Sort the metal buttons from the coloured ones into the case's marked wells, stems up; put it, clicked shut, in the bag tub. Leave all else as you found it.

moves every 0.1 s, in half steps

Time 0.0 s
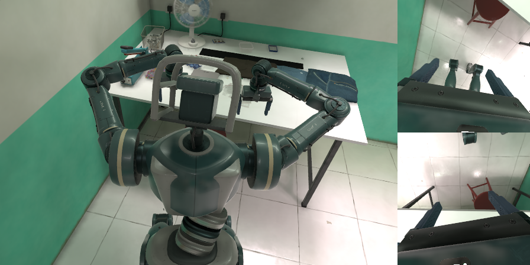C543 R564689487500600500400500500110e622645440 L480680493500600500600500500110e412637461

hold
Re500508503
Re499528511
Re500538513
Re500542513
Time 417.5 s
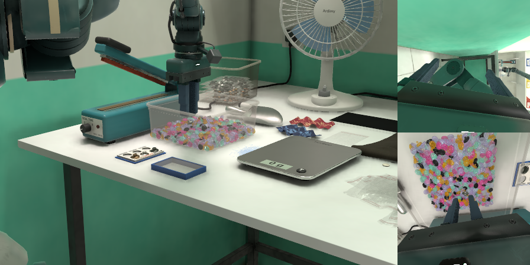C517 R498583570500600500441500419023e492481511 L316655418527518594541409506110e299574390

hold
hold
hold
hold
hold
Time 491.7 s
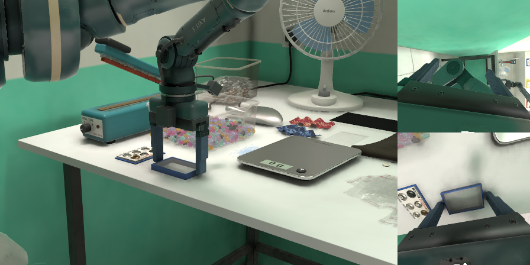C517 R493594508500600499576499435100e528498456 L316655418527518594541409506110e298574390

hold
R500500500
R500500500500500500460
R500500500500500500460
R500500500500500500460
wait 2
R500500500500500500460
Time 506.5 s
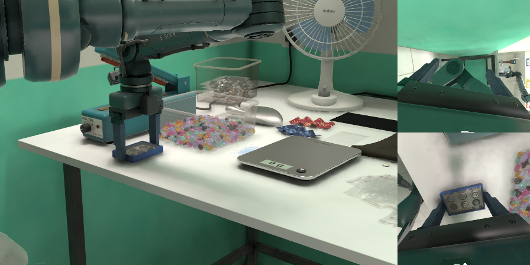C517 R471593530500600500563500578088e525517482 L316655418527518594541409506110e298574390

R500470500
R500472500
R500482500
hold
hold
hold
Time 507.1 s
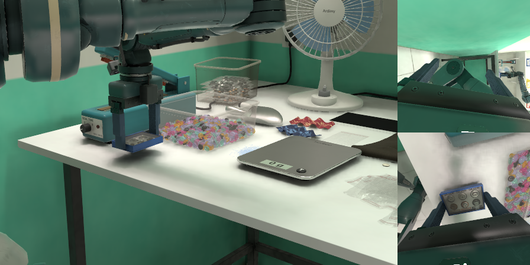C517 R471588530500600500563500578088e526516481 L316655418527518594541409506110e298574390

R500496500e500500500 L500496500e503496499
R500482500e500486500 L500482500e503482499
R500468500e499468502 L500468500e502468501
R501464498e499462502 L500462500e502462501
R500468500e499468502 L500470500e502470501
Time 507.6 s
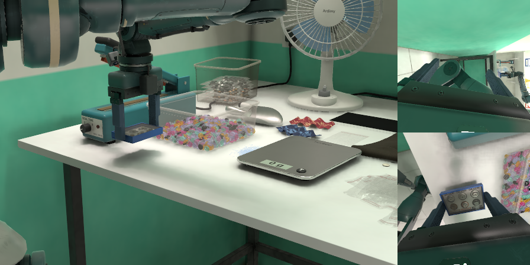C517 R472582530500600500563500578088e526510481 L316649418527518594541409506110e298568390

Re499482502 L500484500e502484501
hold
R500498500
R500498500
hold
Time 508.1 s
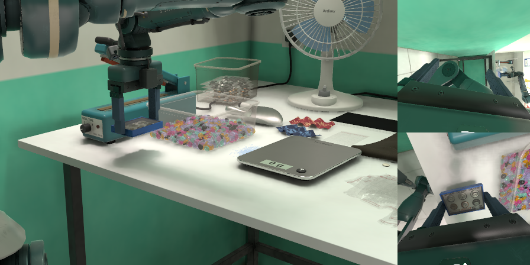C517 R471580530500600500563500578088e526508481 L316647418527518594541409506110e299566390

R503498499 L500500500
R522476494
R550446487
R568436484500502500500
R572446481
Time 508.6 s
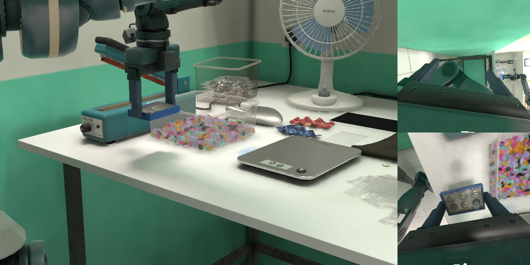C517 R482570528500600501563500578088e528501472 L316647418527518594541409506110e299566390

R582460482498506499500
R595468478501512498500e500462426
R600478476501514498500e499472428
R603484475501514498500e495472432
R601488474501514498500e492474444
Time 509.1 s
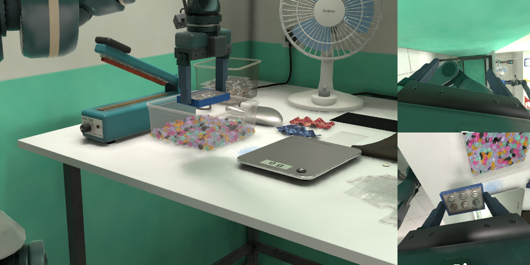C517 R508563522501600501571499570088e528491453 L316647418527518594541409506110e299566390

R600490476501514498500e492482455
R600488476501514498500e493488462
R600490476501512498500
R600488476501512498500
R600488476501514498500
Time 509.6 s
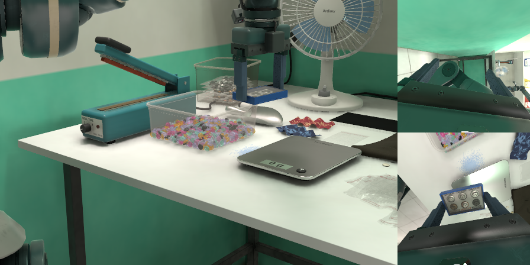C517 R532561517502600502578497562088e526488443 L316647418527518594541409506110e299566390

R600490476501514498500
R600490476502514496500e501506494
R597488477502514496500e503510499
R596488477501514498500e504510506
R566492485
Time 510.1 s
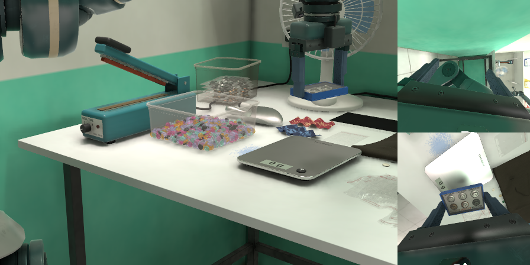C517 R559557510504600502586496552088e527489441 L316647418527518594541409506110e299566390

R527498494
R502500501499500497500
hold
hold
hold
B503497505
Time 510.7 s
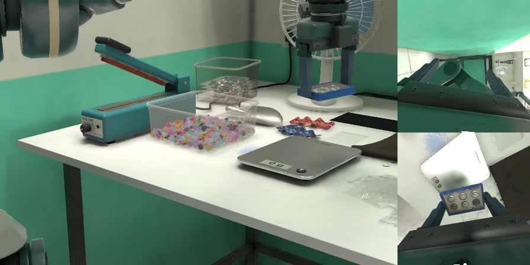C517 R562557510505600502586495551088e527489442 L316647418527518594541409506110e299566390

B509491517
B516484531
B523478543
B528473553
B531470560
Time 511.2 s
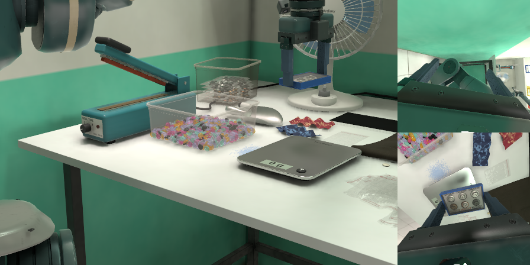C517 R556557540504600503579495561088e529489469 L323647419516518597540409511110e309566389

B533468564
B534468565
B533470562
R501498498 B530473556
B524477547
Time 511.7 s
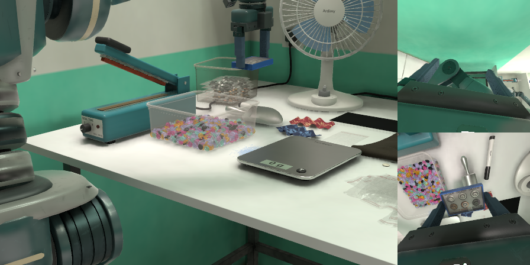C517 R533557595504600503563495577088e524489519 L335647423493518598536409520110e328566391

B517483535
B511489522
B505495510
B503494510
B507487521
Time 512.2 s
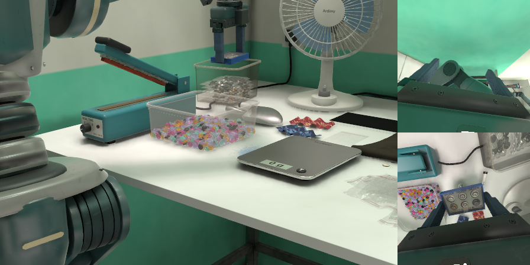C517 R524557611504600504557495582088e519489536 L338647425485518597535409522110e335566392

B511480532
B513478534
B510483527
B505491514
hold
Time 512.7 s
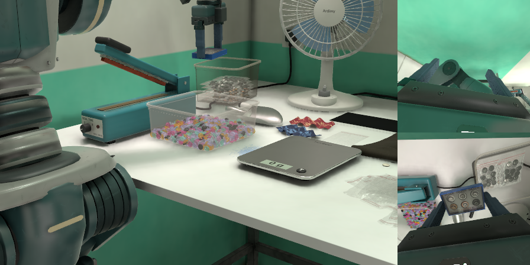C517 R511557632503600504548495588088e515489556 L346647428475518595532409526110e345566395

hold
hold
hold
hold
R519502537503500499500
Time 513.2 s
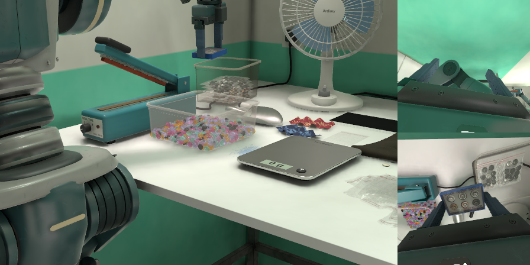C517 R511557632503600504548495587088e515489555 L346647428476518595532409526110e345566395

R537506575505500498500
R544508594505498498500
R545506592506498496500
R542504584508498497500
R538504578508498497500
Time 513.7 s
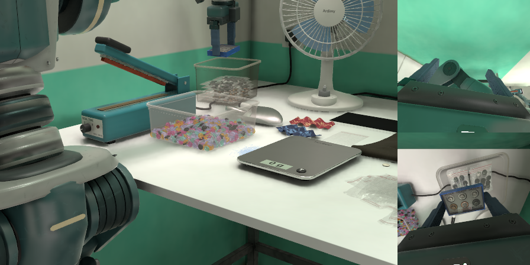C517 R523559655504599509547490588088e506498575 L346647428476518595532409526110e345566395

R529506559
hold
R504502506
hold
hold
hold
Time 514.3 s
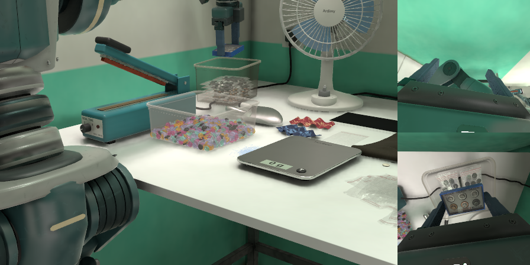C517 R525559661505599511547488588088e500503583 L346647428476518595532409526110e345566395

hold
R497536503500502500500
R493574506
R494586504498502499500
R499572502
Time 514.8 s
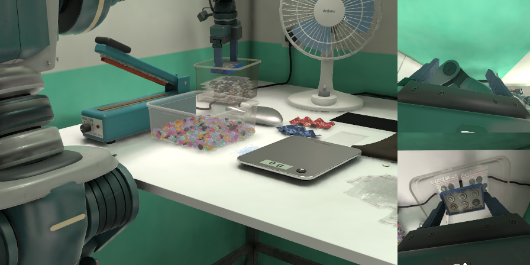C517 R524574662506599510548488587088e498506585 L346647428476518595532409526110e345566395

R500548500
R500530500
R500512500
R500504500
hold
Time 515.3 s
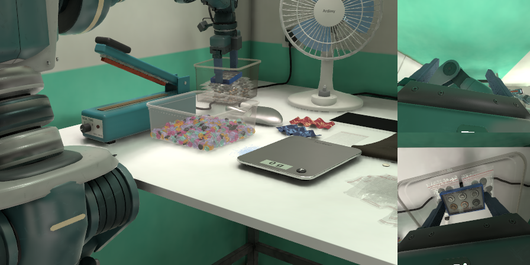C517 R525579661506599510548489587088e496509587 L346647428476518595532409526110e345566395

hold
hold
hold
hold
hold
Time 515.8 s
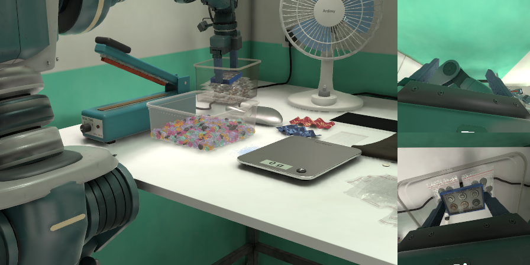C517 R524579661506599510548489587088e496509587 L346647428476518595532409526110e345566395

hold
hold
hold
hold
hold
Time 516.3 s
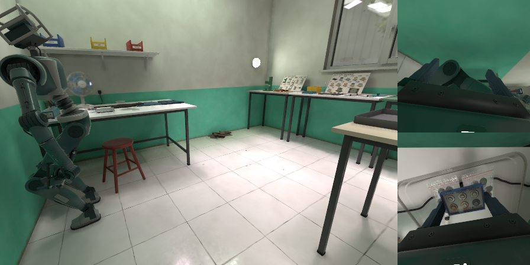C517 R116554711493599509436489576088e175483657 L270622460402518512488409539110e300540448

hold
hold
hold
hold
hold
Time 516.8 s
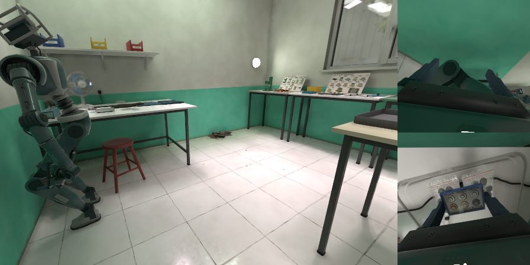C517 R116554711493599509436489576088e175483657 L270622460402518512488409539110e300540448

hold
hold
hold
hold
hold
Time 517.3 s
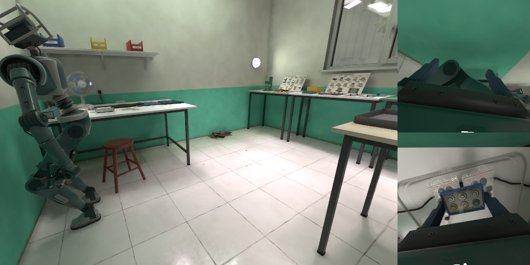C517 R116554711493599509436489576088e175483657 L270622460402518512488409539110e300540448

hold
hold
hold
hold
hold
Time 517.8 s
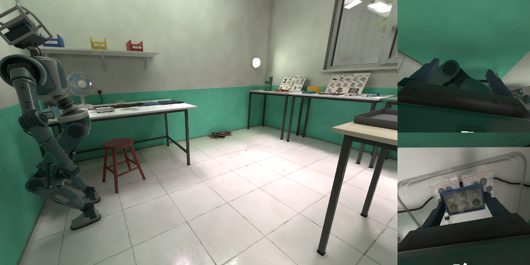C517 R116554711493599509436489576088e175483657 L270622460402518512488409539110e300540448

hold
hold
hold
R500510498498500498500
R502516498496500498500
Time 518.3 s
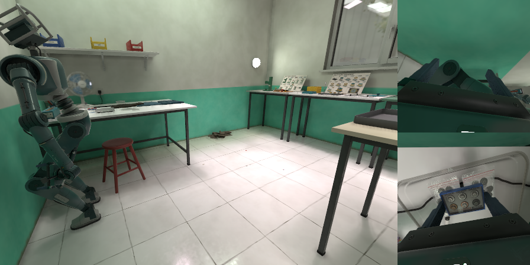C517 R116554711494599508436490576088e174484657 L270622460402518512488409539110e300540448

R500514498496500498500
hold
hold
hold
hold
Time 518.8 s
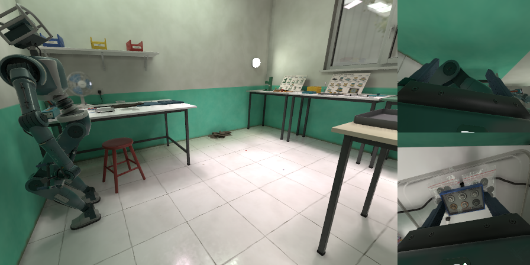C517 R116555711494600506436491577088e172485656 L270622460402518512488409539110e300540448

hold
hold
hold
hold
hold
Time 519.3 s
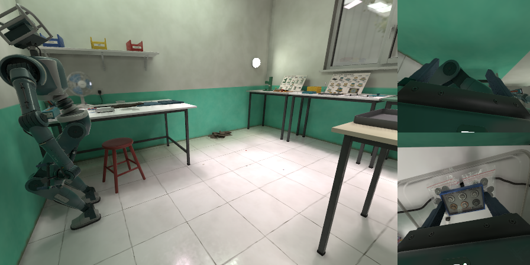C517 R116555711494600506436491577088e172485656 L270622460402518512488409539110e300540448

hold
hold
hold
hold
hold
